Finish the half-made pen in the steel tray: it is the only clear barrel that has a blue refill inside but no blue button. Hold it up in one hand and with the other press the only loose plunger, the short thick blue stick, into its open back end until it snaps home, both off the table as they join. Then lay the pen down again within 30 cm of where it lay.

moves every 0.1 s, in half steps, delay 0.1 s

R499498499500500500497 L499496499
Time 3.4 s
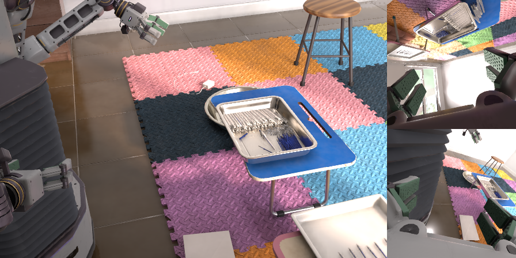C535 R409663448510537592599495491112e304657393 L466657629583552480516512598112e338664593

R503500497496496489500 L509490487494504495500
R508502494491490471492 L526480467482508487500
R515504492486482453500 L548466446470514479500
R521508489481476437493 L565452427459520471500
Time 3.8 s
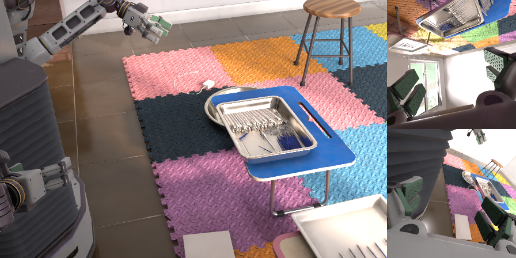C535 R411664446511540591597474499104e305658393 L472654622585542469523522595112e343667592

R525508487477472429500 L572442419451522468500e579536468
R525510487474468426493 L572434419447520466500e587536457
R523510489474466426500 L570426423440520468500e592532451
R524512491474466426493 L570420433433518470500
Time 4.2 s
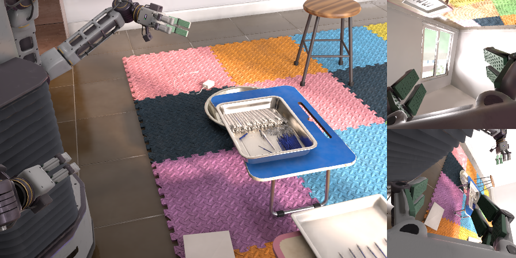C535 R416667444514549586567431528091e310658394 L488640605584504447545549575112e361674584

R524512494474464429500 L573416445426516472500
R524510494473464434500 L575420457421516478500
R522510496472462435495 L584430468416516487500e593506438
R522512496471460434500 L592444480410514495500e588498437
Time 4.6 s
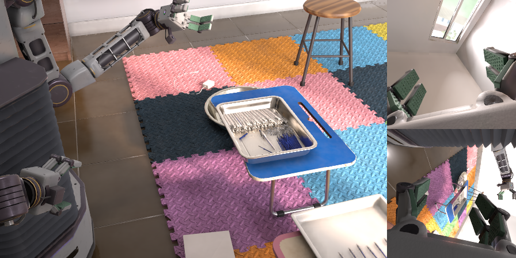C535 R421670443518556581522418552083e312658394 L503626595576463446561570538112e377677574

R523514499472458435493 L601466488410512508500e582492431
R523514501471456437500 L611490492411512520500
R524514503469454435494 L616514490417512528500
R523514504468454437500 L614536486424512534500
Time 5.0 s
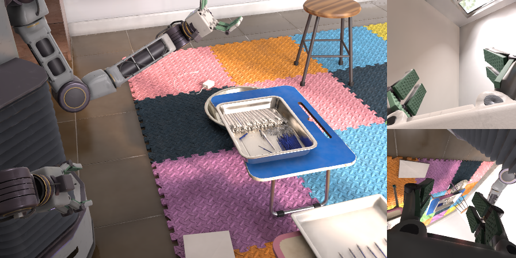C535 R426673443521564574465434566071e316658394 L526620592576442471555581480112e396675561

R520512504470456444495 L608552481433514539500
R519510506473460452500 L600564474442516545500e526490513
R514508505478468462500 L586566472452514543500e519492527
R510506504484476473500 L566558473463510536500
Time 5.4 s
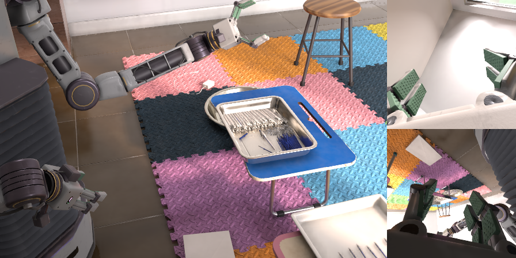C535 R431677444524570567424470558064e319657394 L550632587589456487527573437112e405672559

R504502501491486484500 L540542482477508525500
R500498500497494492500 L515520492491504513500
hold
R497498500
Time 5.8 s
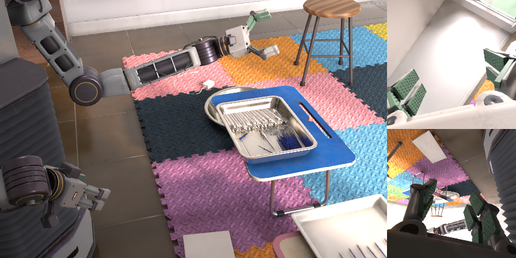C535 R432677444526571565416482552064e320657394 L557640584594467488514565425112e407671565

hold
hold
hold
R497494500 L496492499
hold
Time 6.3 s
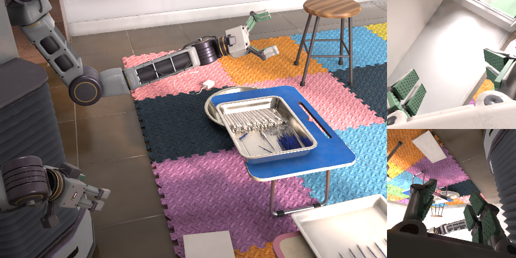C535 R432677444526571566417482552064e320657394 L557640584594468488513566426112e407671566

hold
hold
R501500501495492493497 L495504527495486503500
R506502502491486486500 L492512557491472508500
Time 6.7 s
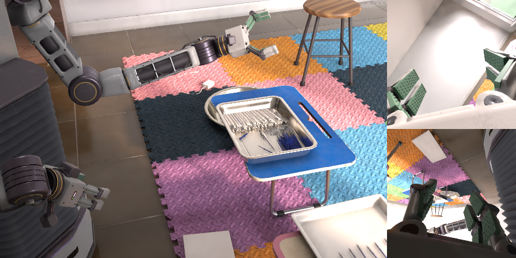C535 R432677444526571566417482552064e320657394 L557640584594468488513566426112e406671566

R509504505488480481496 L491522580488460511500
R509506505485476478493 L490526593485454514495
R509504505486478480500 L496522580487458515500
R506502505489484485500 L503518551491470513500
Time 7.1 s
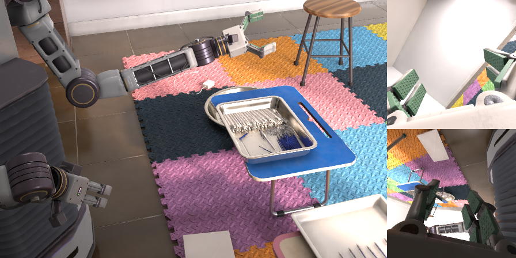C535 R434679445526574563408497540054e322656393 L556645600596476517528561426111e404672565

R503502503492488488500 L509520532492478515500
R503502503494490489500 L512520526494480516500
R503502503494490489500 L511520526494480516500
R504502504492486488497 L519522509496486520496
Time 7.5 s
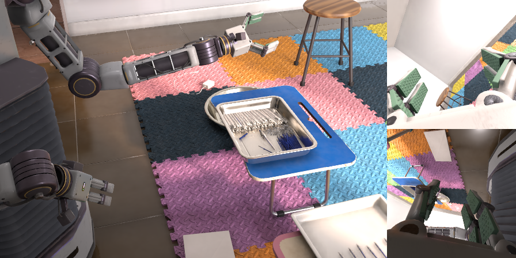C535 R436680446527575560405510529054e323656393 L558650610592488538536561429107e406670578

R504502504489484485500 L533530481497496527500
R506502505488482484500 L543538461501504533500
R506504505486480482497 L540546455502510537497
R507506507486478482500 L531556453504514541500
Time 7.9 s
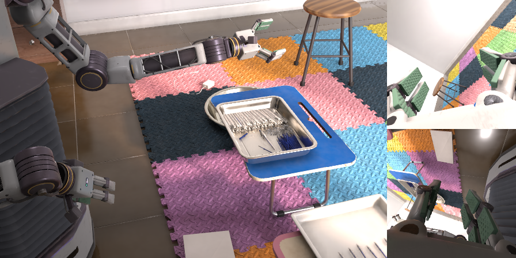C535 R437681447527577558404521518051e325655393 L564657607591505541528565430103e412666583

R507506507486476480497 L524566452506516545496
R507506507486476480500 L513574455507520549500
R507506507485476481500 L500578460507522552500
R509504508485476481497 L489582467509524553497
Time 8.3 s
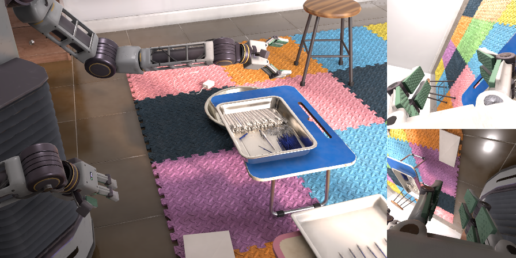C535 R439683449528579555406535498045e326654393 L570672597589533532498573432097e419658591

R509506511485476481500 L477586474510526555500
R510508509483474480497 L464588484511528557497
R509508511482470478500 L447588493508530560500
R509508511482468478496 L432588504507534565497e519476512
